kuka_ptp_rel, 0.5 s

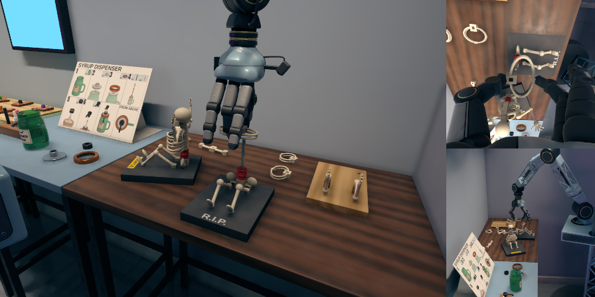R joints -28 29 -41 118 28 43 133, 615 -60 191, 0 0 -100, -96 -27 0, 55, tips 0 -40 175, 30 100 174, 0 38 178, -30 95 176. Torso joints 569. Camera 135 -423 380, 70 60 -38, 66 -75 3

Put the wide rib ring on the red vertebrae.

PTP_REL {A1 1.07, A2 0.85, A3 0.28, A4 0.57, A5 0.35, A6 -1.10, A7 -1.22}
GRIP(40.8)
